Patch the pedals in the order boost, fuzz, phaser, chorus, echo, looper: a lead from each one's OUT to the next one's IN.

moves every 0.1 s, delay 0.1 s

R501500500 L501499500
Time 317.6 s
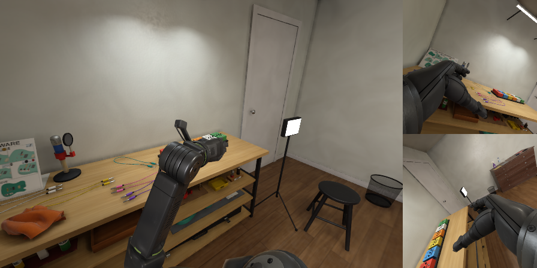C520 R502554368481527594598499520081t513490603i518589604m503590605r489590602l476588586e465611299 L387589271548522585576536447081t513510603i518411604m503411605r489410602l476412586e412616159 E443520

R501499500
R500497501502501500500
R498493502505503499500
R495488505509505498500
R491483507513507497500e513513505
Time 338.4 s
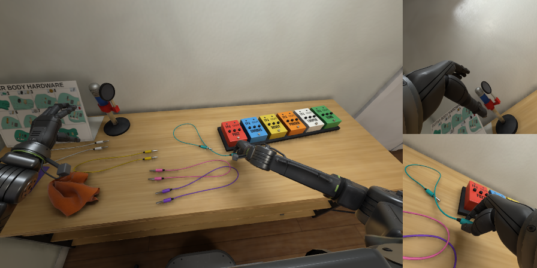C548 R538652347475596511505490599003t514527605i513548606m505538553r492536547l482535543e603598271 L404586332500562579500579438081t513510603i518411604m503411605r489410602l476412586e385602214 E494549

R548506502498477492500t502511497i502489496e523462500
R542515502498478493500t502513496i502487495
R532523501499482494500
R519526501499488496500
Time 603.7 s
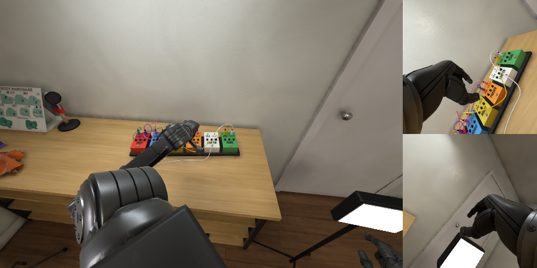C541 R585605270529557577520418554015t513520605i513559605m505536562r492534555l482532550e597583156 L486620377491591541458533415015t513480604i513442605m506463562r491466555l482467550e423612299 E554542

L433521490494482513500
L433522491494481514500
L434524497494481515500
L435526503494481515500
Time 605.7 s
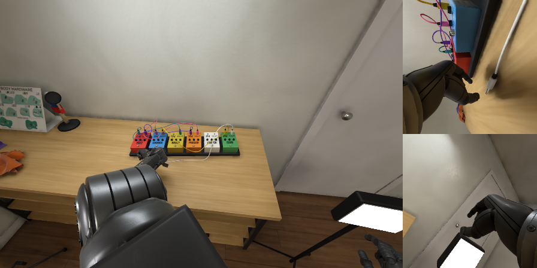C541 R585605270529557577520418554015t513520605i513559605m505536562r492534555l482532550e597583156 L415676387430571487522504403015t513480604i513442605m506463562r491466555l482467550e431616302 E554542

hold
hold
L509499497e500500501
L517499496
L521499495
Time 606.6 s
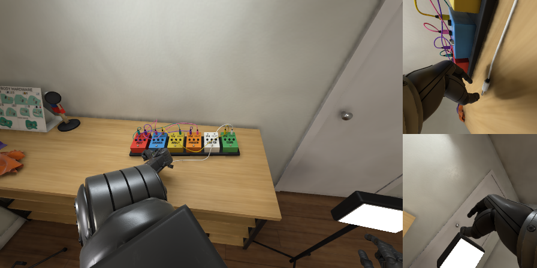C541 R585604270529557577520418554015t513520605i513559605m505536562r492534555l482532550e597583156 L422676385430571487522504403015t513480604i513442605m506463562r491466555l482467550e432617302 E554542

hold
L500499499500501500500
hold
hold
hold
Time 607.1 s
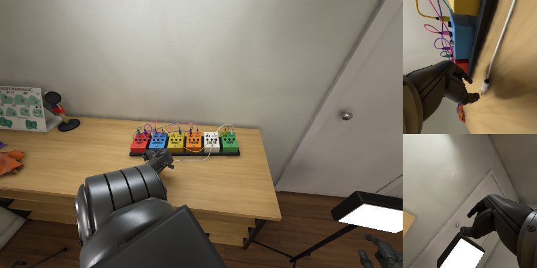C541 R585605270529557577520418554015t513520605i513559605m505536562r492534555l482532550e597583156 L422676385430571488521504402015t513480604i513442605m506463562r491466555l482467550e432618302 E554542

L499508500
L499517500
L499521500
L499519500
L499514500
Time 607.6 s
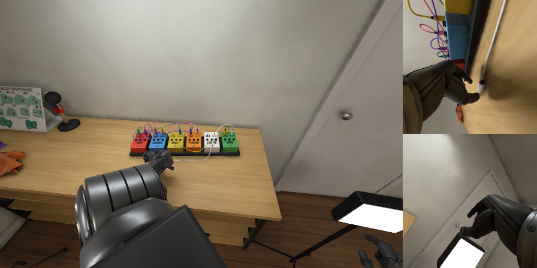C541 R585605270529557577520418554015t513520605i513559605m505536562r492534555l482532550e597583156 L422680385430570487521504402015t513480604i513442605m506463562r491466555l482467550e434618303 E554542

L500510499
L500506499
L500504499
hold
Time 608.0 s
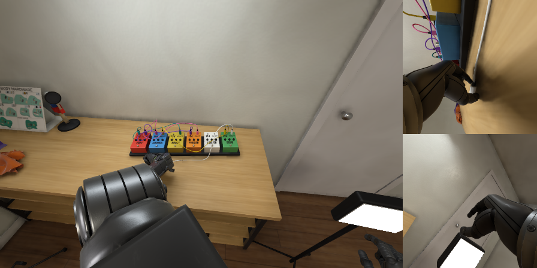C541 R585604270529557577520418554015t513520605i513559605m505536562r492534555l482532550e597583156 L422684386430570488521504402015t511480604i513442605m506463562r491466555l482467550e437619304 E554542

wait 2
L498501499t503498500i500502500
L497500499t502496500i500504500
hold
Li500505500
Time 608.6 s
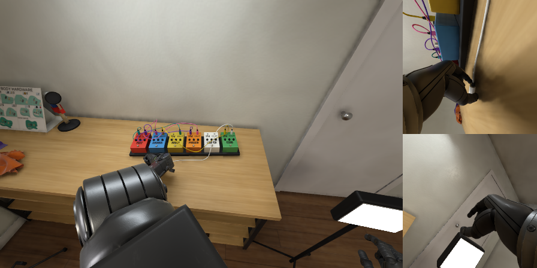C541 R585605271529557577520418554015t513520605i513559605m505536562r492534555l482532550e597583157 L422684386430570487521504402013t511478604i513443605m506463562r491466555l482467550e436619304 E554542

Lt502496500i500505500
hold
Lt502496500i501506500
L499499499t502496501i501506500
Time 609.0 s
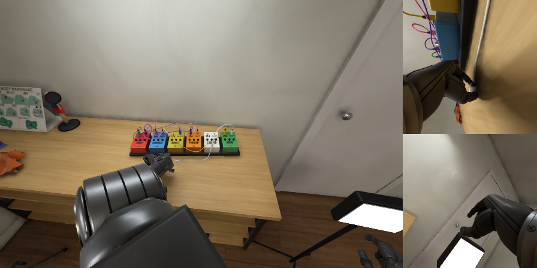C541 R585605271529557577520418554015t513520605i513559605m505536562r492534555l482532550e597583156 L421684386430570488521504402008t511476604i513446606m506463562r491466555l482467550e436619304 E554542

L499488498t502496500i501507499
L500474499500499499500t501496500i501508499
L502455501503499495500t501494498i501506498
L505441503506497491500t501485495i502514495m500500498r500500498l500500498
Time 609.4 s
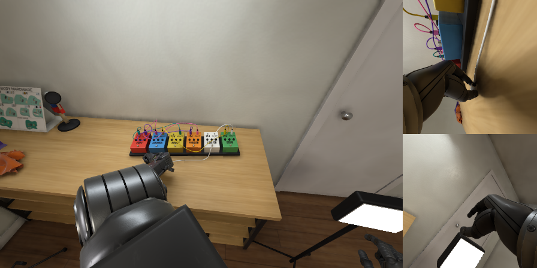C541 R585605270529557577520418554015t513520605i513559605m505536562r492534555l482532550e597583156 L421681385430571488521504402004t512474605i513450606m506463562r491466555l482467550e435619302 E554542

L509434505510496487500t502477491i504522490m500500497
L513433507512495484500t502475490i504523489r500500497l501500498e484491493
L516435510513494482500i505524489m500500497l501499498e490494497
L519437512514494481500t503476490m500500497r500500498e500500500
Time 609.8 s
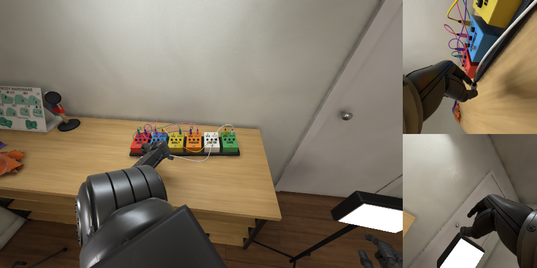C541 R585604271529557577520418554015t513520605i513559605m505536562r492534555l482532550e597583156 L425662387441580492526509404002t512472604i514452606m506463559r492466553l482467548e428616299 E554542

L523441515514494480500i504524488r500500498l500500498e533521501
L528446518514494480500m500500497r500500498l500500498e564534505
L535455521514494480500e578533514
L541463524514494481500t505476490m500500498r500500498l500500498e574521521
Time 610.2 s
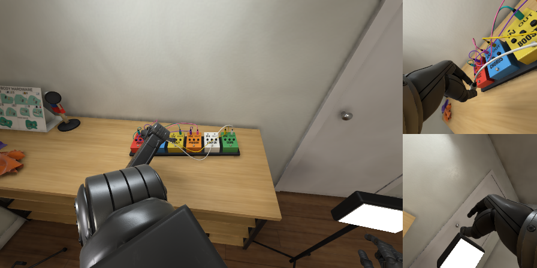C541 R585604271529557577520418554015t513520605i513559605m505536562r492534555l482532550e597583156 L433642393461592502535517408002t511472604i513452606m506463556r492466551l482467546e435620299 E554542

L546472527514494481500m500500498r500499498e573511524
L548480530514494481500e577504523
L550488531513494480500e581498521
L552493532512494480500m500499499r500499498l500499499e570492520
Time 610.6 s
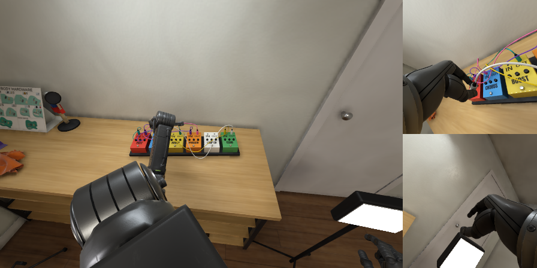C541 R585605270529557577520418554015t513520605i513559605m505536562r492534555l482532550e597583156 L447632402482597515546522414002t511472604i513452606m506463554r492465549l482467544e460626306 E554542

L554496532511494480500
L553498532511494479500
L552499532511494479500
L552500532511494478500
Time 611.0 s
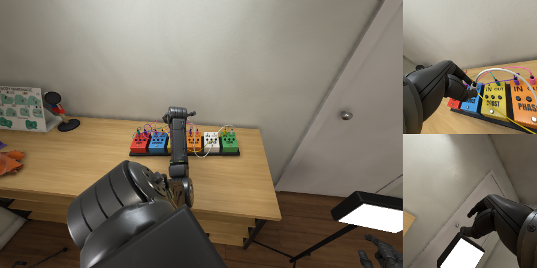C541 R584605270529557577520418554015t513520605i513559605m505536562r492534555l482532550e596583156 L466631413503596527557520420002t511472604i513452606m506462553r492465547l482466543e480622313 E554542

L552502532510494478500
L552505532510494478500e522484513
L552511531510493478500e519484512
L550517530510493478500
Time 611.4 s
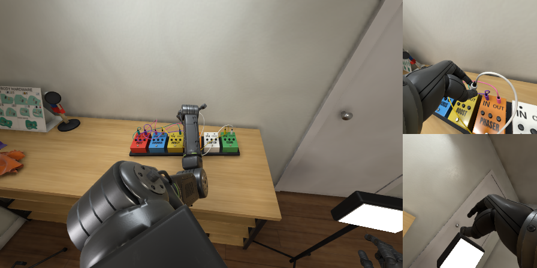C541 R584604270529557577520418554015t513520605i513559605m505536562r492534555l482532550e596583156 L486631426526588540568513427002t511472604i513452606m506462553r492464547l482466543e492615319 E554542

L546528527510494478500
L540537524510494480500
L529543516508496484500
L518543509505497489500
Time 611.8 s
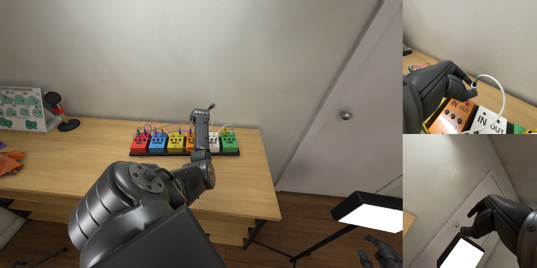C541 R584604270529557577520418554015t513520605i513559605m505536562r492534555l482532550e596583156 L500639435541577550574504433002t511472604i513452606m506462553r492464547l482466543e495612321 E554542

L507535503
L501527500
L499516499
L499509499i505523489r500499500l500499500
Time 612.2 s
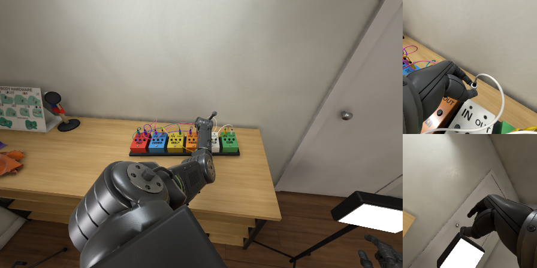C541 R584604270529557577520418554015t513520605i513559605m505536562r492534555l482532550e596583156 L506652437547570554576500435002t511472604i513452606m506462553r492464547l482466543e494609324 E554542

hold
hold
L499499498
hold
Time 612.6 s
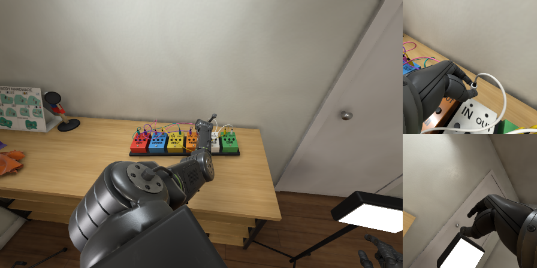C541 R584604270529557577520418554015t513520605i513559605m505536562r492534555l482532550e596583156 L505653437547570554576500435002t511472604i513452606m506462553r492464547l481465543e494609325 E554542

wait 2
L502502495501500497500
L505505492502500495500
L505509492502500495500
L503511494501500496500
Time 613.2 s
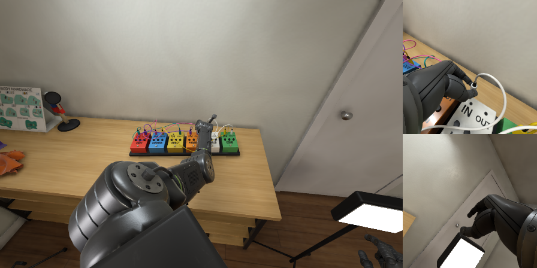C541 R584604270529557577520418554015t513520605i513559605m505536562r492534555l482532550e596583156 L507654436549568555576498435002t511472604i513452606m506462553r492464547l481465543e494610323 E554542

L501510497
L499507498
L499504499
L499502499
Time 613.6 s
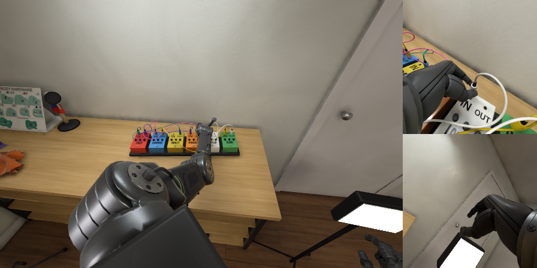C541 R584604270529557577520418554015t513520605i513559605m505536562r492534555l482532550e596583156 L507658435551566555576496435002t511472604i513452606m506462553r492464547l481465543e493610323 E554542

hold
hold
hold
L499500499t506472487i505526487
L499502499t506470485i506528485
